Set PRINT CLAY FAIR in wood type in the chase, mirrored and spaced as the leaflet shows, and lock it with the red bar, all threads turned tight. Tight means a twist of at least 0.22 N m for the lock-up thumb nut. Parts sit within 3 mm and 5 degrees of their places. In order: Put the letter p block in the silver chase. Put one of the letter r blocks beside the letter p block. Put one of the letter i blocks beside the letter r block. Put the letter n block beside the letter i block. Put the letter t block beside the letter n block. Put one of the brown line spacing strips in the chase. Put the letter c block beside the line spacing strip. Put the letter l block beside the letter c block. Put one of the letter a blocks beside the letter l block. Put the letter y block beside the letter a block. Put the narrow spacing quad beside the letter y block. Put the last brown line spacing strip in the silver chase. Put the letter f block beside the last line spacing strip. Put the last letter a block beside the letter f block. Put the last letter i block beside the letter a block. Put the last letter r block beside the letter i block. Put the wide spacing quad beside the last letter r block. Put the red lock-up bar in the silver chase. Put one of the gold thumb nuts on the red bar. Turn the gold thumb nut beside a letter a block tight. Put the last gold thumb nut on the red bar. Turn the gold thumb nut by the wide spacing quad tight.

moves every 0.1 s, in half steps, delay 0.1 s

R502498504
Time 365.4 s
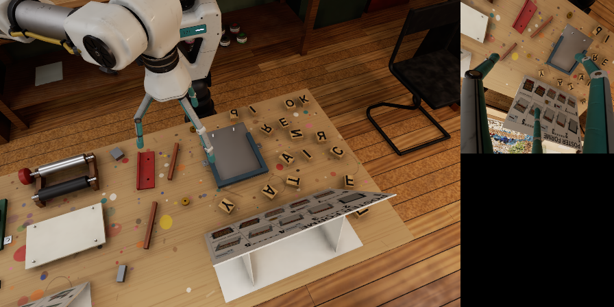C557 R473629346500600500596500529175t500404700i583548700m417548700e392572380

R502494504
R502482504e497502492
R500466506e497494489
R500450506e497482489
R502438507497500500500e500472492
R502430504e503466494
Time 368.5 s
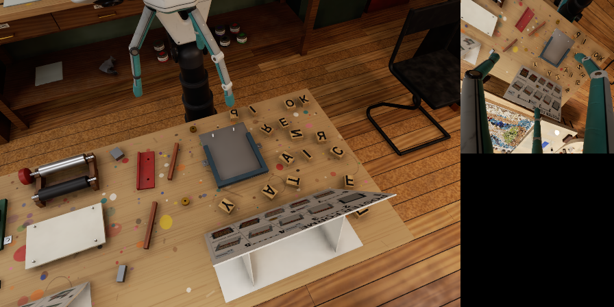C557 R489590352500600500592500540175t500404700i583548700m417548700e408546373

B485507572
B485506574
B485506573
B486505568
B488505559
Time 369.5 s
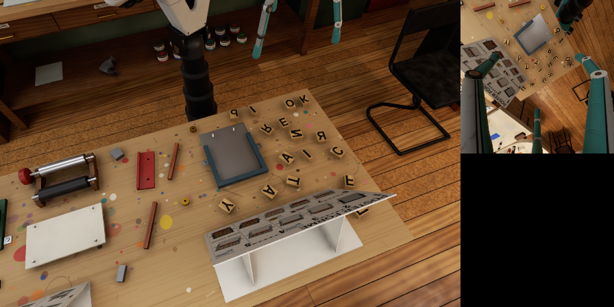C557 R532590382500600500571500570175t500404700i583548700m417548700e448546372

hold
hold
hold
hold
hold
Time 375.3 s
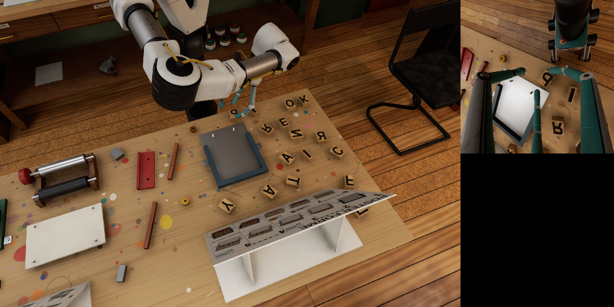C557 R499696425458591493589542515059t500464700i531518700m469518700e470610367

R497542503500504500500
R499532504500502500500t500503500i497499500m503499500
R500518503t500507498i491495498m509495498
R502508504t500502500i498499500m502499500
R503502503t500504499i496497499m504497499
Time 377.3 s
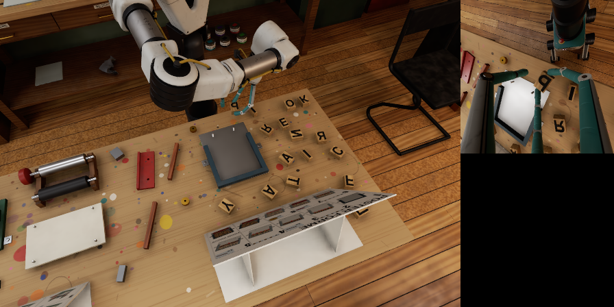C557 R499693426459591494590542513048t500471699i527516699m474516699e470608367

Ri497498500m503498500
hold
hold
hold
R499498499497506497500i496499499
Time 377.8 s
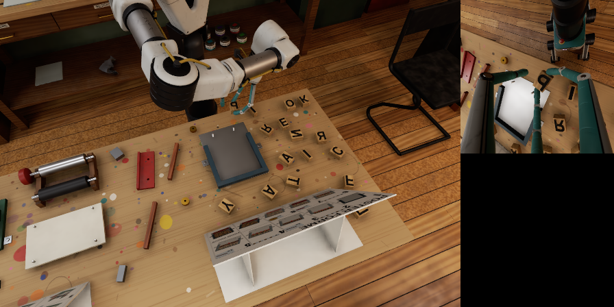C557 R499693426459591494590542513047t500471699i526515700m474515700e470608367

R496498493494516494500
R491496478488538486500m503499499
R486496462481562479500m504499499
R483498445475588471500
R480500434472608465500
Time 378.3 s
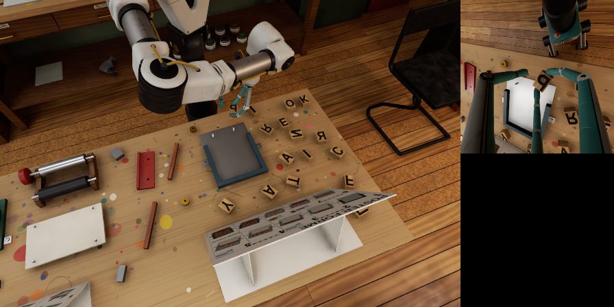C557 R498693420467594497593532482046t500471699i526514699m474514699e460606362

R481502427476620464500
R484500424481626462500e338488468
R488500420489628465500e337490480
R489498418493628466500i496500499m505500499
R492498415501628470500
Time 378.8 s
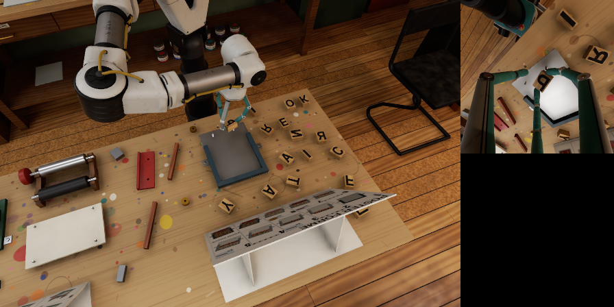C557 R496694404492600503548507413046t500471699i526514699m474515699e429604356

R492498413506628470500i496500500
R493498408513630471500
R492496404519630474500i495500500
R490494403528628477500
R490496400533624476500e377494540
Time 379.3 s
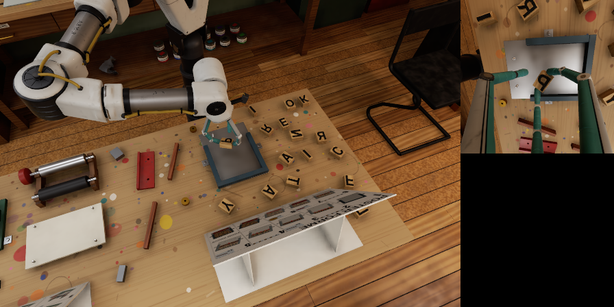C557 R496693386517598509462515409047t500471699i526515700m474515699e399605361

R489500401538620481500i495499499e395490538
R489502407539610482500m505499500
R489506424534588485500
R491508445525562488500i494499498
R495506470515536493500
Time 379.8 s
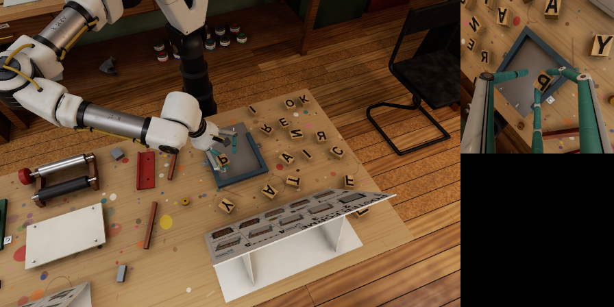C557 R495694368538591514416541464046t500471699i526515700m474515700e383604367

hold
hold
R500498503
Rm505498498
Ri495499499
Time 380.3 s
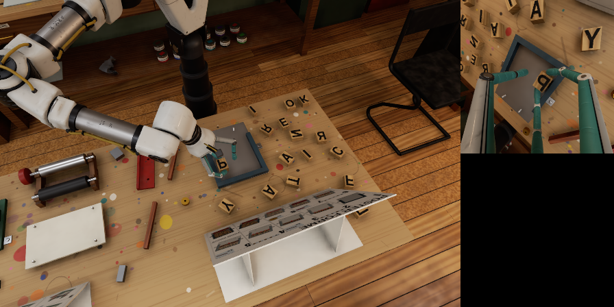C557 R495695367540591514415542469046t500471699i526515699m474515700e382604368

Rm506499498
hold
hold
R500500503501500501500
R500504503503498500500
R499512501504498501500
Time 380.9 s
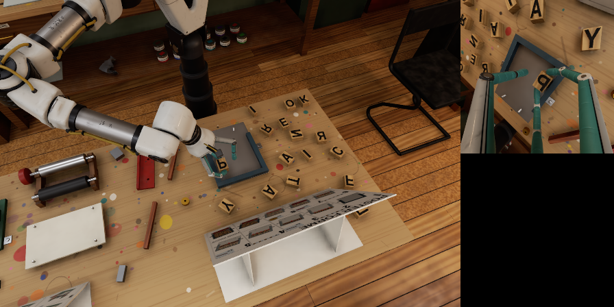C557 R495695367539591515415542469046t500471699i526515699m474514699e382604368

R499518501i494499499
R497524503501498501500
R499526504m506500499
R497524503
R497520503
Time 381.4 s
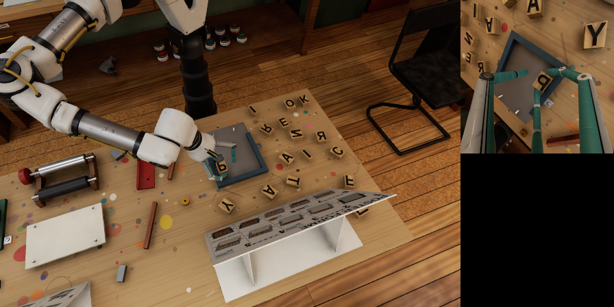C557 R495700367538591517415542469046t500471699i526515699m474515699e383606367

hold
R499506504t500496500i497500499m503501499
R502500504t500494501i500502500m500503500
R506496506i501503500m499503500
Rt500498500i501502500m499503500
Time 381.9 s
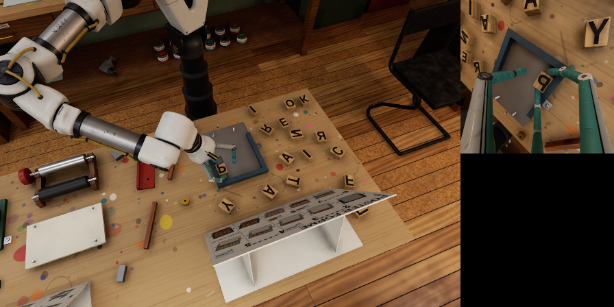C557 R495702367539591517415542469053t500465700i527517699m473518699e384607367

Ri502501500m499502500
Ri502500500m498500500
Ri503500500m497499500
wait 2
R500488503
R502476504
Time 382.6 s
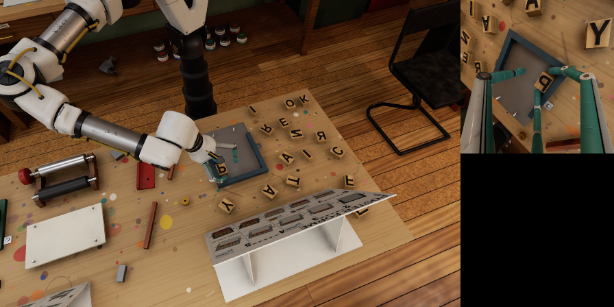C557 R495701367539591517415542468057t500465699i530518699m470518699e384607367

R503462506
R509454511500496500500t500499500i501500500m499500500
R526458530500490500500
R547472552499482501500
R574486581499472501500e574508468
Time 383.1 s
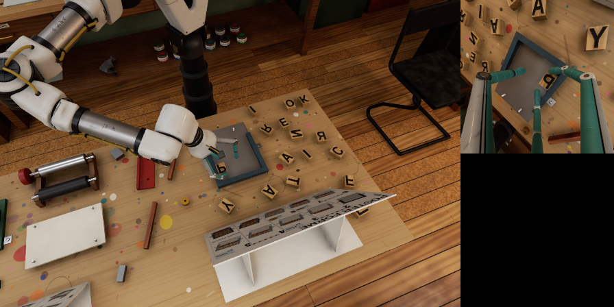C557 R498694371538591519416542465058t500464699i531518699m469518699e386606366

R593494602497464500500e601516463
R606496617497458500500
R609496623497456500500
R611498624499456499500
R608498622499458499500
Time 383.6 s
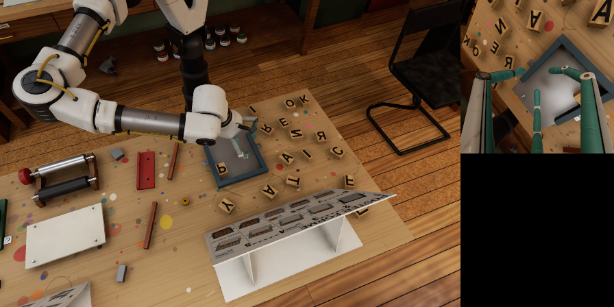C557 R516694390532591526428541445058t500464699i531518699m469518699e410610359

R596500608500462497500e629522492
R579500588500470497500
R553500561500480497500
R528498537500488497500
R512498519
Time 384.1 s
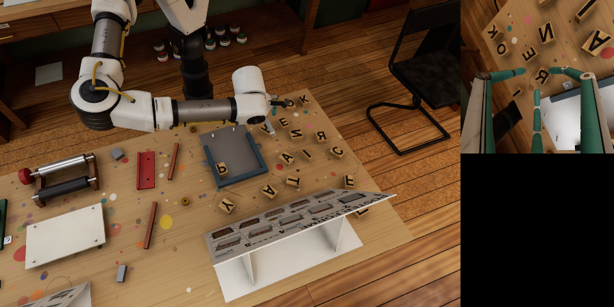C557 R533694410526591533443542429059t500464699i531518699m469518699e432613358

hold
hold
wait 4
R499506501
R497514503
R497530503
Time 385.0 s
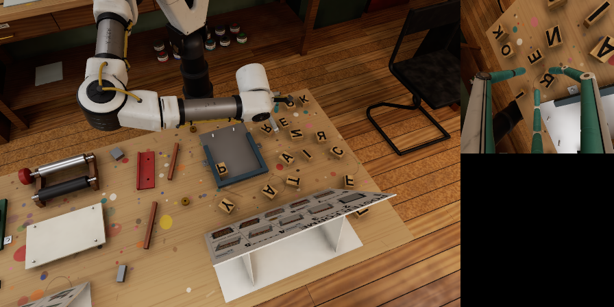C557 R534694410526591533444542429059t500464699i531518699m469518699e432614358

R499542504
R499542504
R500532503t500503500i498499500m502499500
R500518503t500505499i494497499m506497499
Rt500514497i483490496m517490496
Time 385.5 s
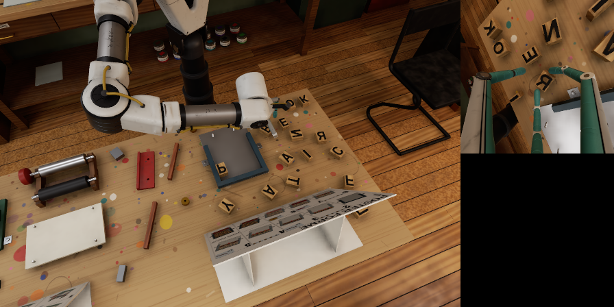C557 R533702410526591533444542429056t500466699i530517699m470517699e432618359

R500502500t500502500i498499500m502499500
Rt500504500i492497499m508497499
R499500501t500496502i500503501m500503501
Ri499502501
Ri499503501m501503501
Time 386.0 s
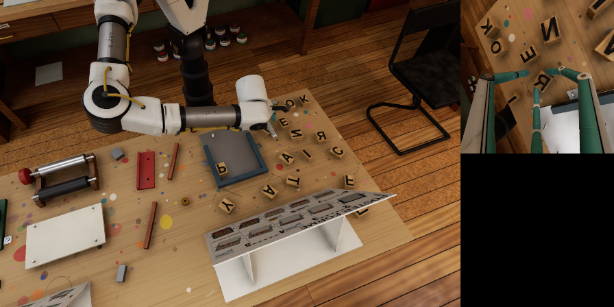C557 R533703410526591533444542429048t500470700i527515700m473515700e432618359

R499498501
R500494503
R500488503i498500500
R500468503m502500500
R500448503
R500442503501500501500i497499499
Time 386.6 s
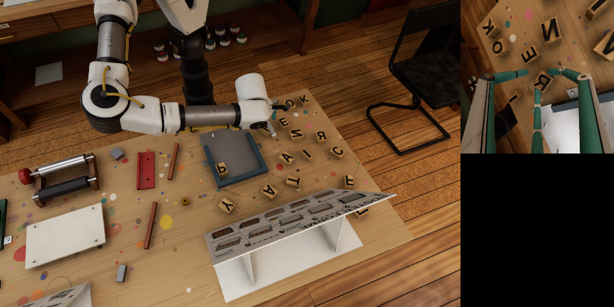C557 R533699410527591533444542429048t500470700i527516700m473516700e432616358

R500448503m503499499
R500466503
R500478503i497499499m503498499
hold
Rm503499499
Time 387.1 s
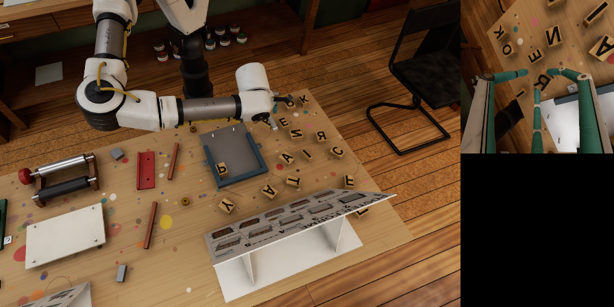C557 R533692410526591533444542429047t500470700i526515699m473515700e431614358

Rm504499499
Ri497499499
hold
hold
R496498496499504499500m504499499
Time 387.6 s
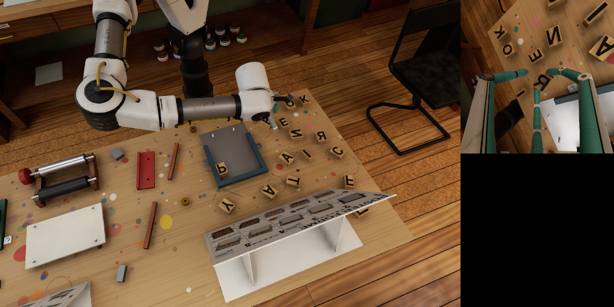C557 R533692410526591534444542429047t500470700i526515699m474515700e431613358

R487496485497508500500i496499500
R468496461499516501500e450484497
R446494438499526501500
R424496409499538501500m504500500
R408498391499546501500
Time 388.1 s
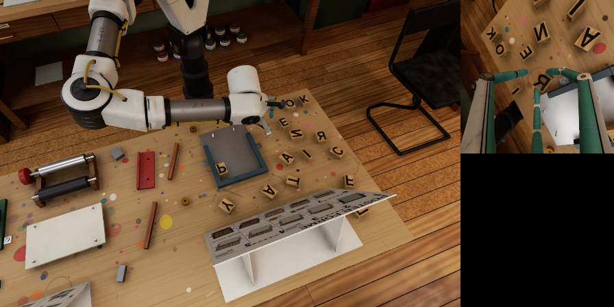C557 R526692401530591529435541437047t500470700i526515700m474515699e420611357

R399500380499550501500m505500500
R398500378500550500500m505499499
R406504387500546500500
R417508402501540499500i495499499
R442510431500530497500
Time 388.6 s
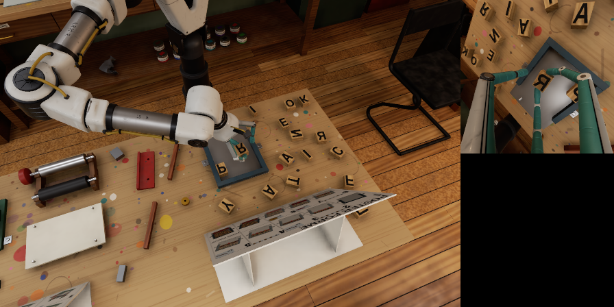C557 R507693376538591518418542462047t500470700i526515700m474515700e393607363

R463508457499518499500
R482504481
R494500494499504501500
hold
R500498503
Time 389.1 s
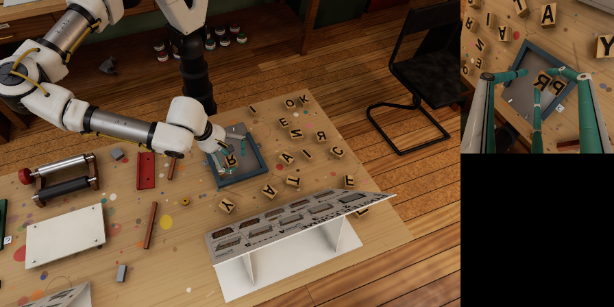C557 R502694370539591515415542469046t500470700i526515700m474515700e388606365

R500498503500500500500
Ri494499499
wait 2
R500500503i494499498m505499498
R499504501
R499510501
R497518503501502499500m506499499
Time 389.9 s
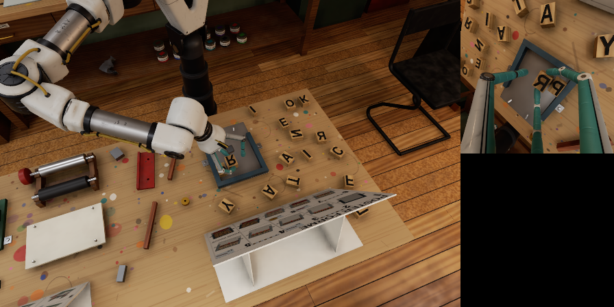C557 R502695369539591515415542469046t500470700i525514699m474515699e388607365

R497524503e499502501
R497528503
R497524500
R499520501
R497512503i495500500
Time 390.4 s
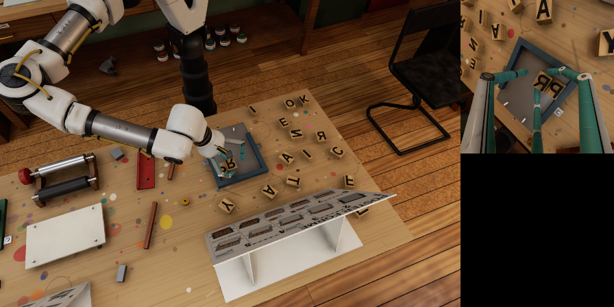C557 R502700369540590515415543470046t500470700i525514699m474515699e388607365

R499506504t500497500i497502500m503500500
R503498506t500494500i500503500m500502500
R506496506t500495500i501503499
Ri502502500m499502500
R504496504i502501500
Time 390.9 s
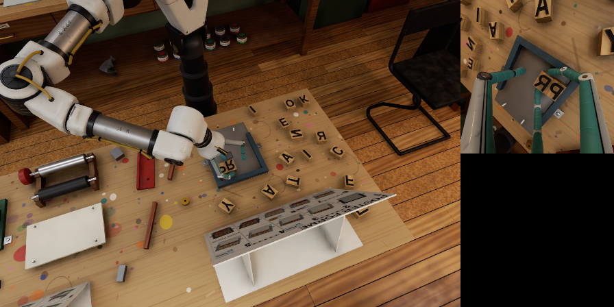C557 R502701370540590515415543470054t500465700i527518699m473517699e389608365

R503496503i502500500m498501500
Ri502500500m497500500
Ri502499500
hold
R500492503
R500484503
R500470506
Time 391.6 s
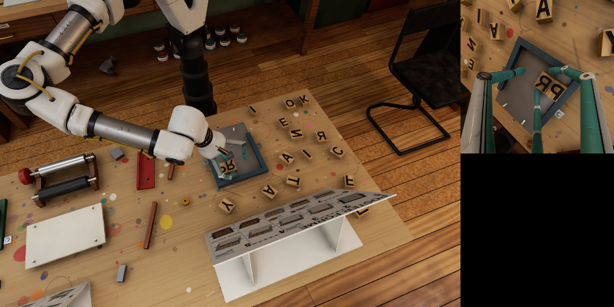C557 R502700369540590515415543470057t500465700i530517699m470517699e389607365

R502456510500498500500
R506456525t500499500i501501500m499501500
R516466551499494501500
R526480586499492501500
R539490619499488501500
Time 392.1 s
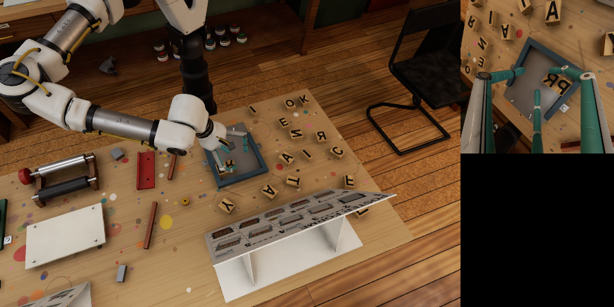C557 R504694376540591516415542468059t500464700i531518699m469518699e390606364

R545494644500486500500e562508479
R548496656500484500500
R548498659500482500500
R548498661500482500500
R548498659500484500500
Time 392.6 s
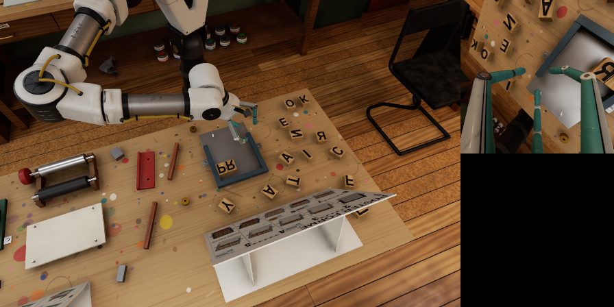C557 R514693406538591520419542458059t500464700i531518699m469518699e407609359

R545498653500484500500
R539500633500486500500e612524496
R531500604500490500500
R520500569500494500500
hold
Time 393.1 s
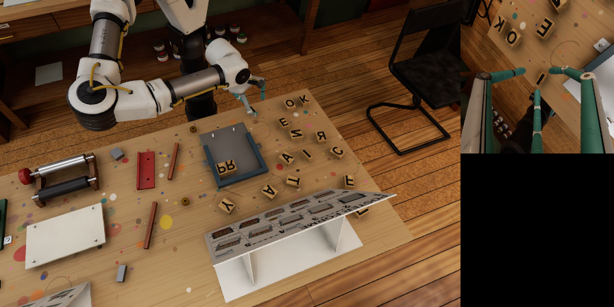C557 R522694432536591523423542452059t500464700i531518699m469518699e429614358

hold
R499498507
hold
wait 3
R501506501
R503516503499498499500
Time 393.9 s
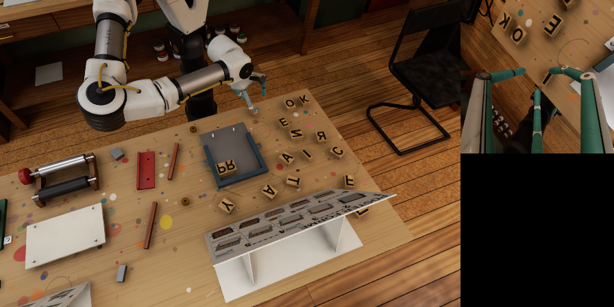C557 R522694433536591523424542451059t500464700i531518699m469518699e431615358

R503532503
R502542504
R502542504
R500534503t500503500i498499500m502499500
R500520503t500505499i495497499m505497499
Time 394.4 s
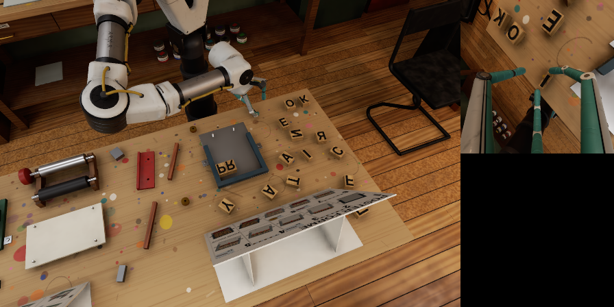C557 R522701433536591523424543450058t500465700i531518699m469518699e431619359

R497510503t500514497i484491496m516490496
Rt500502500i498499500m502499500
R497500500t500505499i492496499m508496499
Rt500496502i499502502m500503502
Rt500498501
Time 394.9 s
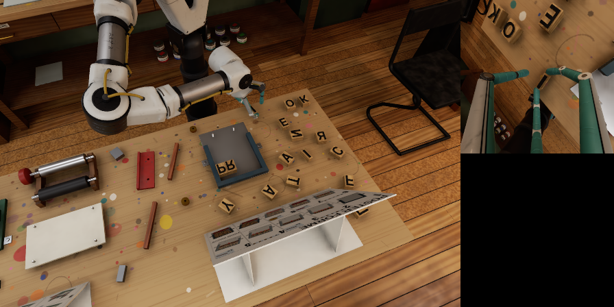C557 R522703433536590523424543450043t500474698i526513699m474513699e430620359

Rm501503501
Ri499501500
R500496503i498501500
R500490503
R500468503i498501499m502500499
R500448503i498500499m503499499
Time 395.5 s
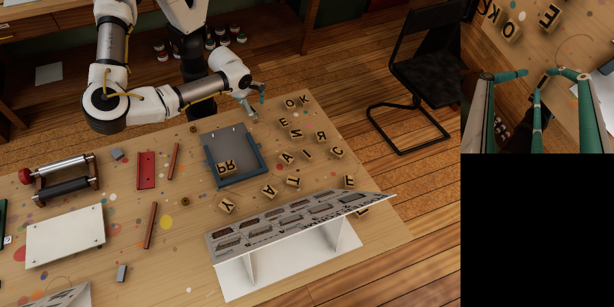C557 R522701432536590523424543450048t500471699i526516700m473516700e430619359

R500442503
R499450504i498499499e496470493
R502466504i497499499
R502480504m503499499
Ri497499500
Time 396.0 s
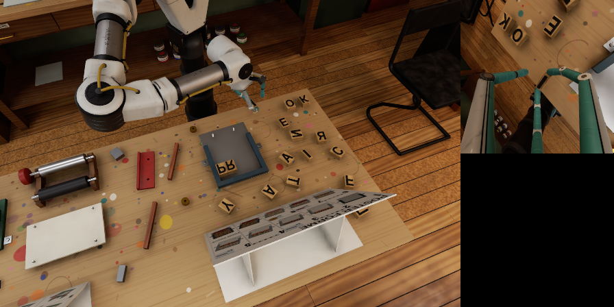C557 R522693432536590523424543451047t500471699i526516699m474516700e431614358

R500494503
Rm504499500
hold
Ri496498499
hold
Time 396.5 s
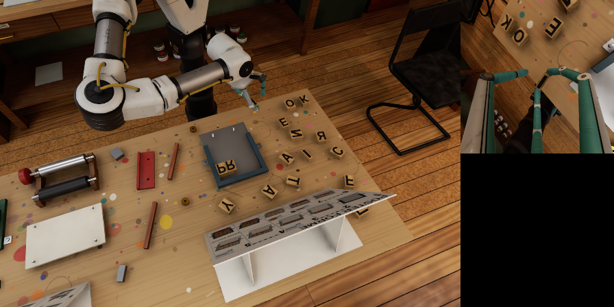C557 R522692432536590523424543450047t500471699i527515700m474515700e431614358

R499498499
R497498492
R491496469500504500500m504499499
R486496437500508500500i495499499
R478496402500512500500
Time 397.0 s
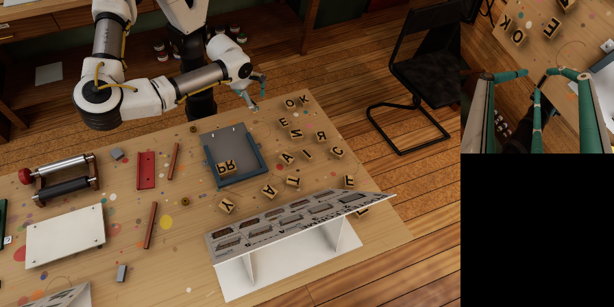C557 R521692429536591523424543451047t500471699i526514699m474515700e426613358

R470498372500514500500m504499499
R465498354500516500500
R462498345499516501500i495500500
R463498341500516500500e396476520
R463500341500516500500e411478521
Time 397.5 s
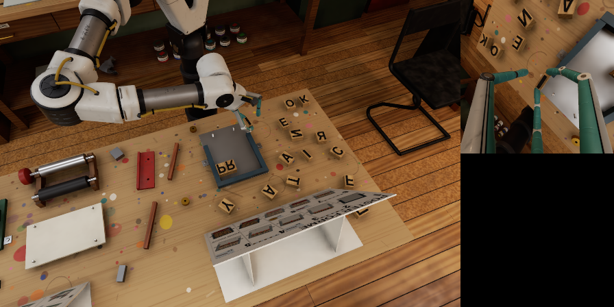C557 R515692402538591519419542459046t500471699i526515700m474515700e404609360

R466504352499516499500e427480519
R470508372499516499500i495499499
R478510404
R486508440499508501500i494499498m504499498
R492506471
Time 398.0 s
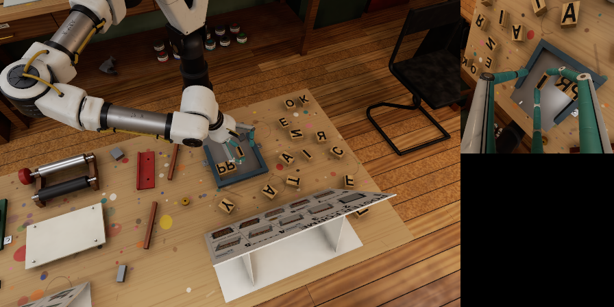C557 R508694374540590515416543468046t500471699i526515700m474515699e394606363

Rm505499499
Ri495500499
hold
Rm506499499
hold
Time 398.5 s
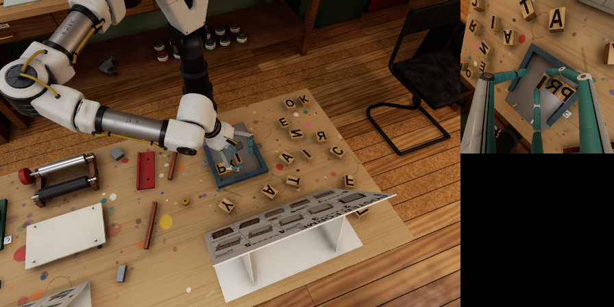C557 R508694372539591514415542468046t500471699i525515699m474515699e393606363

hold
Rm507499499
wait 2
R500500503501500499500i495500500
R500504503
R500510503
R499518501501500499500m506500500
R499524501i494499499
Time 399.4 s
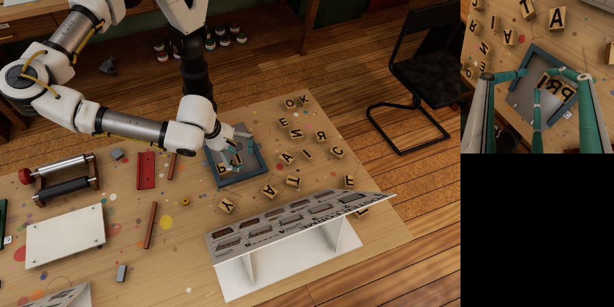C557 R508695372540590515415543469046t500471699i526516700m475514699e393607363

R497526503i494498499
R497524503m506499499
R497520503i494498498
R497512503
Rt500498500i496500498m504500498
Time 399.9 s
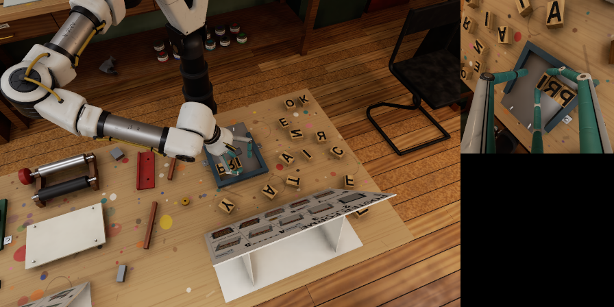C557 R507701372540590516415543469046t500471699i526515700m474515700e393609363

R503500503t500494500i500502499m500502499
R506496506i501503499m499502499
Rm499502499
Ri501502500m499501499
Ri502501501m498501500
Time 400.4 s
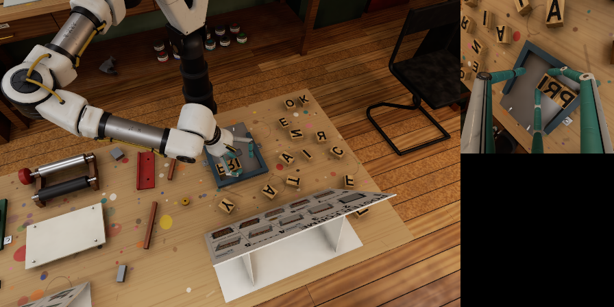C557 R508701372540590516415543469054t500465699i527518698m473517699e394609363

R502496504i503500501m497500501
hold
hold
hold
R500488503
R500478503
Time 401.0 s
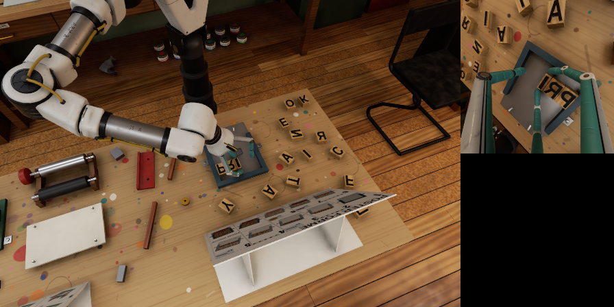C557 R508700372540590516415543469057t500465699i530518699m470518699e394609363

R504462504500498500500
R509456508499494501500t500499500i501500500m499500500
R527460520496480504500
R549472533494466506500
R579486550492446509500
